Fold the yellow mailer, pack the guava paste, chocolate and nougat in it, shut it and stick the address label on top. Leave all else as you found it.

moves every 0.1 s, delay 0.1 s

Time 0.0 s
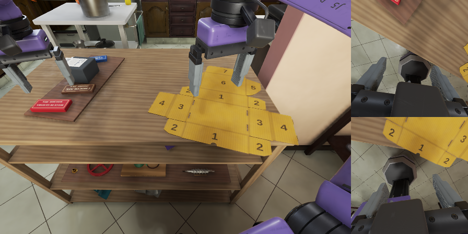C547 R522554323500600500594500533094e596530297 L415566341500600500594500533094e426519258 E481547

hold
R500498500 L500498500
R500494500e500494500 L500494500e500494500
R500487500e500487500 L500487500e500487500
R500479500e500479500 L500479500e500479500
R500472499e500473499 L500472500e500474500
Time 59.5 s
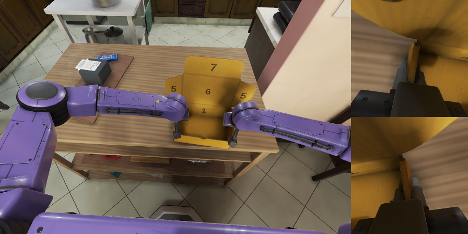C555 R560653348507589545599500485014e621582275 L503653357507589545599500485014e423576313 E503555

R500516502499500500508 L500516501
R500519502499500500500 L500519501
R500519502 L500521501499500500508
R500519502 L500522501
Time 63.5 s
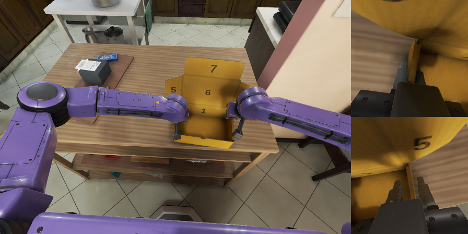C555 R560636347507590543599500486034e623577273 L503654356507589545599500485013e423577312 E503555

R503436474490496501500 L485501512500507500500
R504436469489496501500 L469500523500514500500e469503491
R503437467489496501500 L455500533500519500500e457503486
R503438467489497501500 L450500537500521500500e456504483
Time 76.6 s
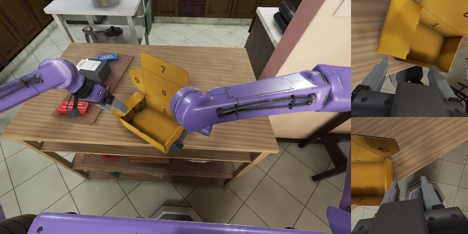C555 R517619321520592535590498456046e588550297 L444623346547588510582461459084e373569270 E503555

R469545541505509499500e453531519 L484506540501514485500
R480553536e470537514 L491513540501514485500
R491559529502502500488e482540510 L498520538501514484500
R499559518e489540507 L506525535500514484500
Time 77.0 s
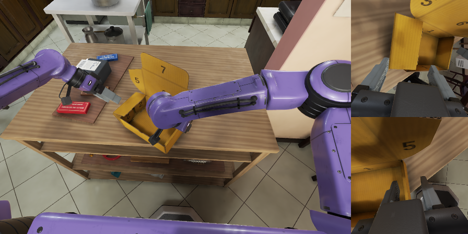C555 R506632333525589537584499445046e572558304 L438625358562578501567448448084e377570279 E503555

R502553510501500501479e495533504 L512529531500514485500
R502540504e497526503 L516531528500513485500
R501526501500500501476 L519532523501512486500e549534541
R501513501 L525528509501509489500
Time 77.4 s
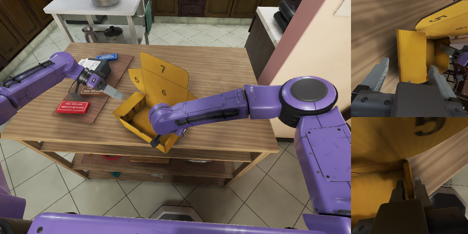C555 R505649337525589538583500445024e569568306 L441633369574567490548437439084e389577293 E503555

R500510500 L530525494501505494494
L532515486
L531505484500500500492
L532499484501498502500
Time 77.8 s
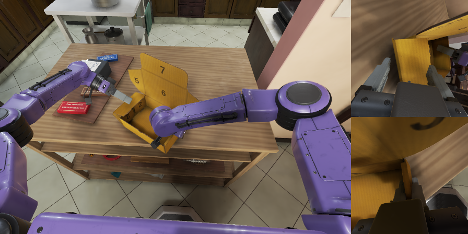C555 R505651338525589538583500445013e568571307 L449642370579560484537434435078e396585299 E503555

L532498484503497505494
L525503488506494510500
L516507494509492514496
L508510499510490517500
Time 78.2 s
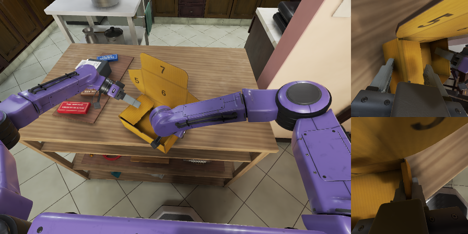C555 R505651338525589538583500444013e568571307 L459641365576564489542438434064e391581296 E503555

L506511500511489518494
L505514502511489518500e493486494
L504516502511489518493
L503519503511489517500
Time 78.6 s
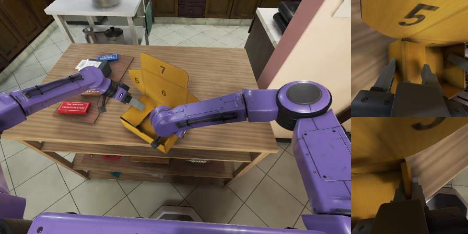C555 R506651338525589538583500444013e569571307 L460643365562578507561457433055e387575293 E503555

L504522503510490517496
L503524504510489517500
L503525505510490517497
L503523506509490515500
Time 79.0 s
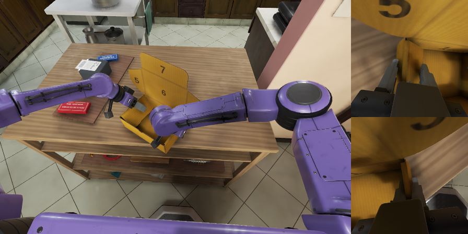C555 R505651339525589538583500444013e569571307 L460648366543587525575480437046e387570293 E503555

L502520505508492513495
L500514505e511497509
L500512504502497504490e505504505
L496509506499499501490e502504502
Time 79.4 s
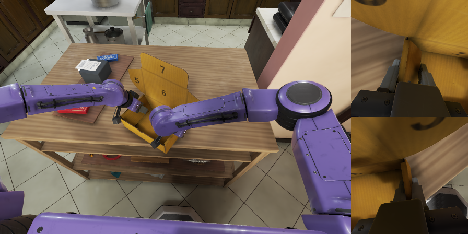C555 R506651339525589538583500444013e569571307 L460652368526589538583500444042e391565297 E503555

L494507507499500500490e499505500
R502510499 L492506508499500500490
R503510498 L492503508499499499471
R504510498 L494502507500499500500
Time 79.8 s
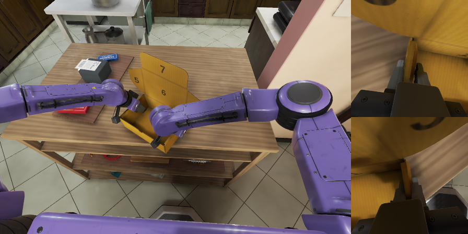C555 R505650338525589538583500444013e569571307 L458652369525589538583500444025e391566296 E503555

hold
hold
hold
R503507498 L499504504501499501504
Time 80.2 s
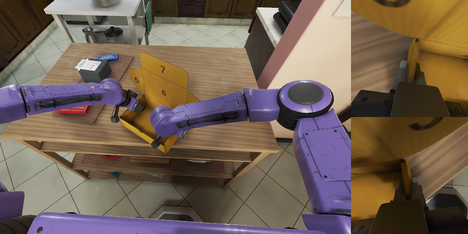C555 R506650338525589538583501444013e569570307 L458652369526589537583499444014e391566296 E503555

R503503499 L499506503501499501493
L498505503500499501481
L496502503
L495502504
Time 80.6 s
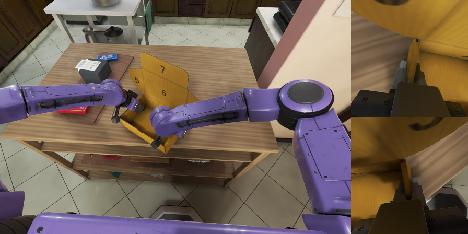C555 R506650338525589538583500444013e569570306 L458653369526589538583499445015e391566296 E503555

L495502504
hold
hold
R499501502499502500500 L497501510500502501500
R496501506499504500500 L498501517500505501500
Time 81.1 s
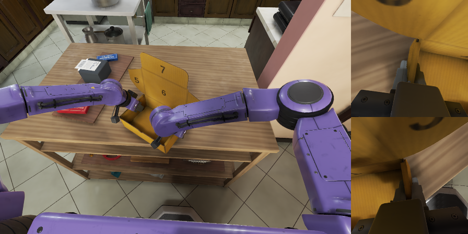C555 R506650338525589538583500444013e569570306 L458653369526589538583499444013e391566296 E503555

R490500511499508500500 L497501529500508501500
R485500516500511500500 L497501538501511501500
R481500519500513500500 L496501544501513501500
R480501519500514500500 L497501545501514501500
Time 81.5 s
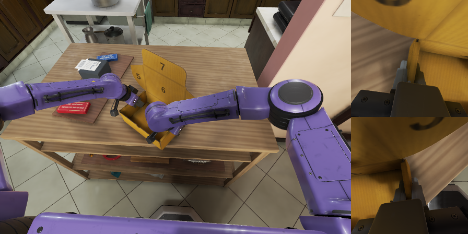C555 R501650342530589535576500435013e561570307 L458653379530589534576499435013e395569299 E503555

R482501517500512500500 L498501539500512501500
R486501514500509500500e478509499 L498501531500509500500
R492501509500505500500 L498501521500505500500
hold
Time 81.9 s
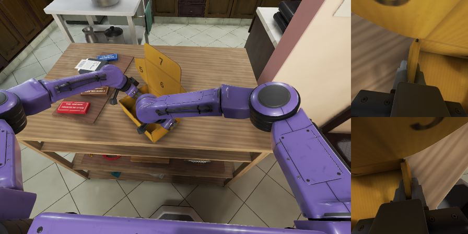C555 R496650347534589531567500426013e553572306 L457653389534589530567500426013e401574303 E503555

hold
hold
hold
R499508500500500500506 L499503502500499500506
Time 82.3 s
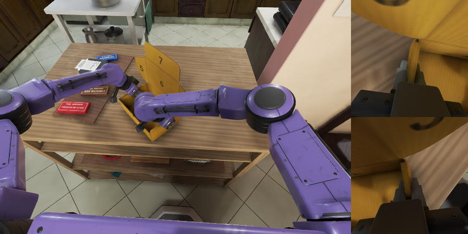C555 R496651347534589530567500425013e552573306 L457653390534589530566500425013e402574304 E503555

R499514501 L499506502
R499519501 L500509502e502507501
R499522501 L500512502e501508500
R499525501 L500516502499500500500
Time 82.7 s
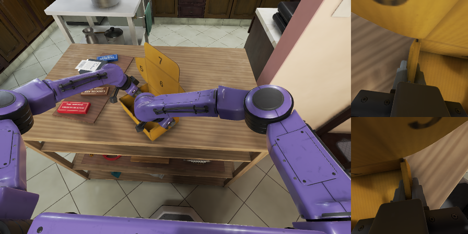C555 R495652348534589531566501425014e551574307 L457653391534589531567500425013e402575306 E503555

R500524502499499500500 L500519502
R501524502 L500522502
R501524503 L499524502
R502523503 L499525502
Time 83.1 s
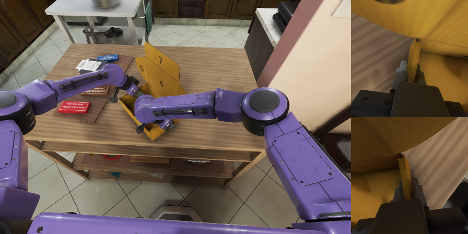C555 R495654349534589530566501425014e550576308 L457654392534589531566501425014e403576307 E503555

R502522503500499499510 L499526502499499500510
R502522503500499499508 L499526502499499500508
R502523503 L500525502
R502523503 L500523503
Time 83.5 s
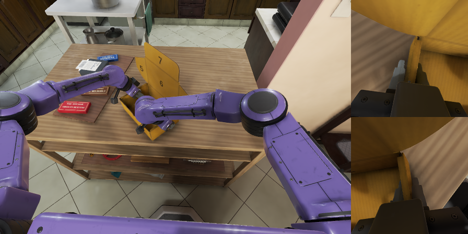C555 R495655349533589530566501425014e550576308 L457656392533590530566501425022e403577307 E503555

R502524503 L501523503
L501523503
R503522504
hold
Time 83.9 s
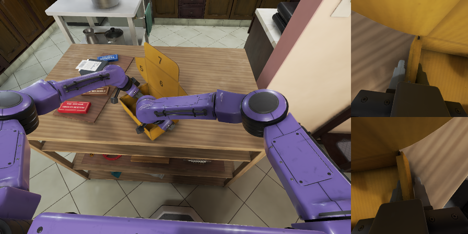C555 R494656349530591529566501425022e550577308 L456656392532590530566501425022e404577308 E503555

hold
R505515505 L499524506506500502509
R505510505e497504499 L497525508510500505500
R505509505 L497525508511500505500
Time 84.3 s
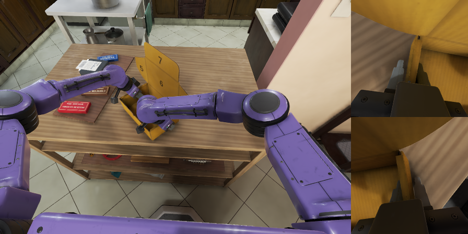C555 R494656349530591528566502425022e551577308 L456656392529590531566504425031e404576308 E503555

hold
hold
hold
hold
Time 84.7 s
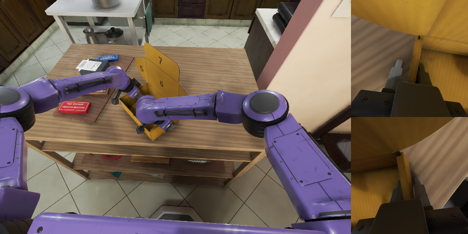C555 R495656348532590529566501425022e551578308 L455656393524590537566513426031e404574308 E503555

hold
R503501504501499497524 L504508499497500493515
R503492504 L507493496493500489500e490507495
R503490504 L507490496493500489500e489504493
L506489498497500491500
